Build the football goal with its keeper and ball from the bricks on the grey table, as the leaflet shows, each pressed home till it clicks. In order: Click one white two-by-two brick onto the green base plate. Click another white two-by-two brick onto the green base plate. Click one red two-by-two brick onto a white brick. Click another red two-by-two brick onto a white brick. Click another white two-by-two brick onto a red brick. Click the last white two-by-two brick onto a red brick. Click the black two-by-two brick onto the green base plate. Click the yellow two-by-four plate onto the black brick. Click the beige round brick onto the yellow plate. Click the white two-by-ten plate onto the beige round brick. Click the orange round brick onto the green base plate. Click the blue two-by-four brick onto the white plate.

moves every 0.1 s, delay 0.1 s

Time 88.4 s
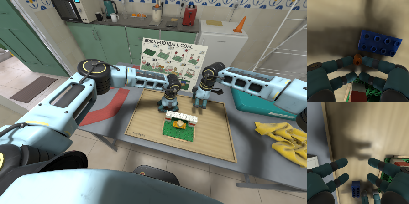C551 R566620344500600500480500402038t519473611i519527612m481527612r481473612e602546279 L524633341500600500600500502015t519515610i519484610m481491609r481509609e454554320

L499499499t500497498i500505497m500503498r500497498
Lt500492495i500512493m500508493r500492493
Lt500494496i500510494m500506494r500494494
Lt500500498i500502497m500497498r500503498
Lt500507500i500494500m500487501r500513501
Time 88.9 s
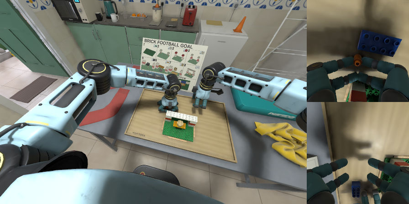C551 R566620344500600500480500402038t519473611i519527612m481527612r481473612e602546279 L524633341500600500600500502010t518513608i519486608m481494608r481506608e454554320

Lt500509501i500492501m500484502r500516502
Lt500509501i500491501
Lt500505501i500495501
Lt500501500
hold
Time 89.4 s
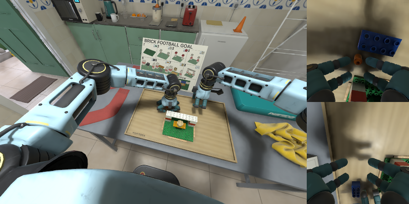C551 R566620344500600500480500402038t519473611i519527612m481527612r481473612e602546279 L524633341500600500600500502029t518523609i519478609m481479609r481521609e454554320

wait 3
L499499499
L499498499
hold
L499494499
L500489499
L499480499
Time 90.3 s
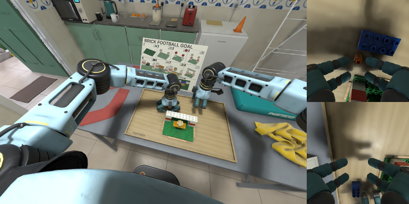C551 R566620344500600500480500402038t519473611i519527612m481527612r481473612e602546279 L524632341500600500600500502028t518522609i519478609m481478609r481522609e454553320

L499470498
L499470498
L499481498
L499493499
hold
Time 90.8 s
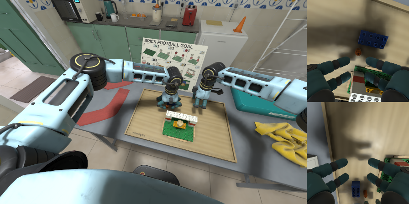C551 R566620344500600500480500402038t519473611i519527612m481527612r481473612e602546279 L524623340500600500600500502028t518522609i519478609m481478609r481522609e452549321

hold
hold
L500513499
L500525499
L500530499
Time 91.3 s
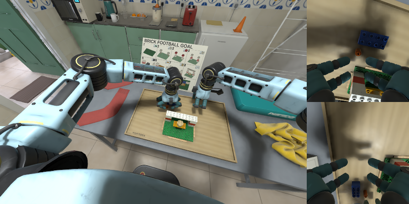C551 R566620344500600500480500402038t519473611i519527612m481527612r481473612e602546279 L524625340500600500600500502028t518522609i519478609m481478609r481522609e452549321

L500525499
L500516500
Lt500495500i500505500m500505500r500495500
L499504499
Lt500495500i500505500m500505500r500495500
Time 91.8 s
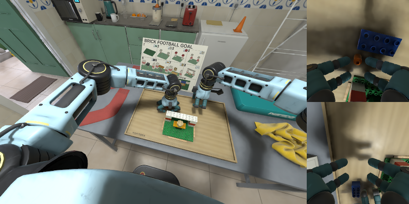C551 R566620344500600500480500402038t519473611i519527612m481527612r481473612e602546279 L524633340500600500600500502024t518520609i519479609m481480609r481520609e454554320

Lt500495500i500505500m500505500r500495500
L499499499t500495500i500505500m500505500r500495500
Lt500495500i500505500m500505500r500495500
L499498499t500499500i500501500m500505500r500495500
Lt500501500m500505500r500495500
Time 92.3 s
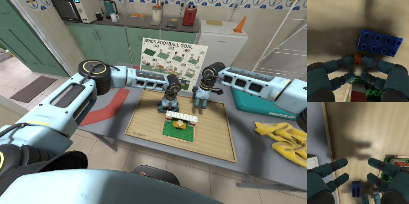C551 R566620344500600500480500402038t519473611i519527612m481527612r481473612e602546279 L524634340500600500600500502012t518513609i519485610m481487609r481513609e454554320

Li500500499m500505500r500495500
Lm500505500r500495500
Lm500505500r500495500
Lt500497498i500504497m500503497r500497497
Lt500493495i500511493m500508493r500492493
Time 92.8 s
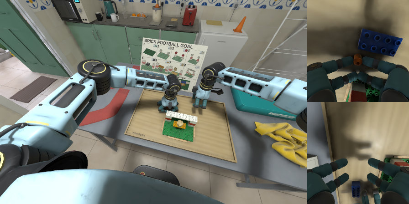C551 R566620344500600500480500402038t519473611i519527612m481527612r481473612e602546279 L524634340500600500600500502014t518515609i519485609m481493610r481507610e454554320

L500493499t500489492i500517488m500513487r500487487
L500482499t500489492i500517488m500514487r500486487
L500465499i500516488
L499447499
L499437490
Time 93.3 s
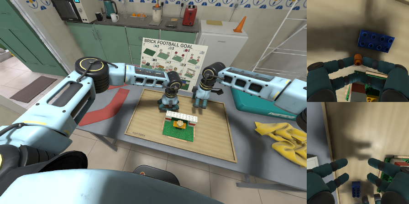C551 R566620344500600500480500402038t519473611i519527612m481527612r481473612e602546279 L524627340500600500600500502009t518513608i519488608m481495607r481505607e453552320

L499437475
L499453457e491472498
L499476441
L499499430
L499512424499500500500
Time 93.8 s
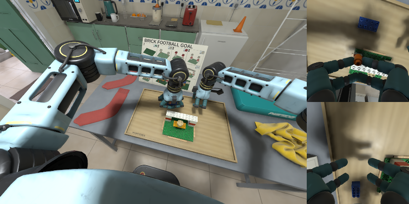C551 R566619344500600500480500402038t519473611i519527612m481527612r481473612e602546279 L524608328501600501600499502009t518513608i519488608m481495607r481505607e449540320

L499523424
L499531428
L499539440
L499545458
L499541476
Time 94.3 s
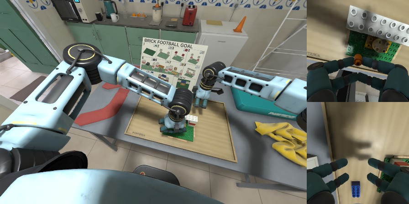C551 R566619344500600500480500402038t519473611i519527612m481527612r481473612e602546279 L524619301500600501600499502009t518513608i519488608m481495607r481505607e453542320

L499531489
L499518495
L499510498
Lt500492495i500512491m500510492r500490492
Lt500495497i500508495m500506496r500494496
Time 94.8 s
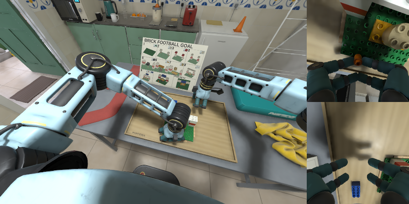C551 R566619344500600500480500402038t519473611i519527612m481527612r481473612e602546279 L524629296500600500600500502009t518513608i519488608m481495607r481505607e457548320

Lt500495498i500507496m500505497r500495497
hold
hold
L499501499
hold
L499502499
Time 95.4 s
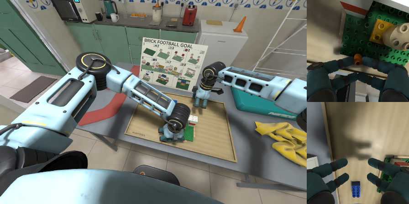C551 R566619344500600500480500402038t519473611i519527612m481527612r481473612e602546279 L524630297501600500600499502010t519513609i519487609m481494608r481506608e456548320

hold
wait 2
L500500499
hold
L500502499
L500504500
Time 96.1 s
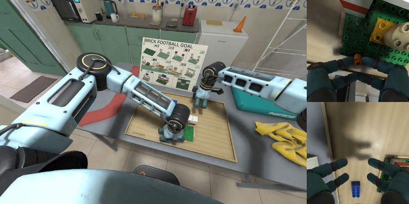C551 R566619344500600500480500402038t519473611i519527612m481527612r481473612e602546279 L524630297501600500600499502010t519513609i519487609m481494608r481506608e457549320

L499506500
L499507499
L499508499i500509495m500506495r500494495
L499509499499500500500t500493495i500510493m500508493r500492493
Lt500492495i500512493m500510492r500490492
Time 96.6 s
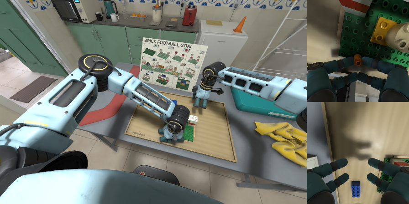C551 R566619344500600500480500402038t519473611i519527612m481527612r481473612e602546279 L525632297501600500600499501010t519513608i519487608m481494608r481506608e457550320

Lt500491495i500513491m500511491r500489491
Lt500491494i500515490m500512489r500488489
Lt500490493i500516489m500513488r500487488
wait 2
R486498504e490496506 L499502500t500495497i500508495m500507494r500493494
R472497508 L499501500500500500500t500500501i500500501m500500501r500500501e502497500
R455497512 L499499500t500502500i500498500m500498500r500502500
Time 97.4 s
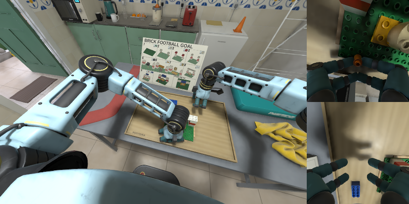C551 R566619345500600500480500402038t519473611i519527612m481527612r481473612e602546280 L525633297501600500600499502009t519512607i519487607m481495607r481505607e457550321

R444500514 L499496500t500504500i500496500m500496500r500504500
R438502516 L499491499t500510501i500491501m500486500r500514500
R437504516 L497484501t500503501i500497501m500493500r500507500
R443506514501501500500 L491470507t500510504i500490504m500485502r500515502
R452509511 L483458517t500514509i500484510m500480509r500520509
